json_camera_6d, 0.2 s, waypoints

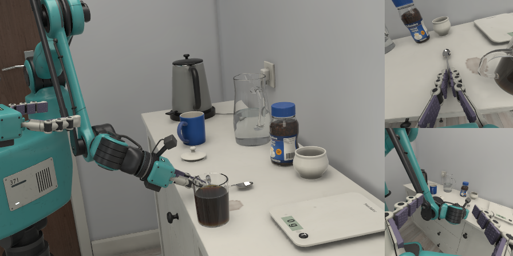R -276 -31 1031, 69 -15 71, 72 26 -65, 116. L 39 147 1185, 87 35 34, 26 26 -93, 7. Camera 1307, -9 -95 -29
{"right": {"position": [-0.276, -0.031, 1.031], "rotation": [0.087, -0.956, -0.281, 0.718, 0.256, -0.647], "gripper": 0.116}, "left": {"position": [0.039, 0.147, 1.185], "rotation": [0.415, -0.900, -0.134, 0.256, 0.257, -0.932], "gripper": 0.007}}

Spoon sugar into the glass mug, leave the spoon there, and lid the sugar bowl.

{"right": {"position": [-0.276, -0.031, 1.030], "rotation": [0.087, -0.956, -0.279, 0.718, 0.254, -0.648], "gripper": 0.116}, "left": {"position": [0.044, 0.114, 1.191], "rotation": [0.451, -0.883, -0.128, 0.248, 0.262, -0.933], "gripper": 0.000}}
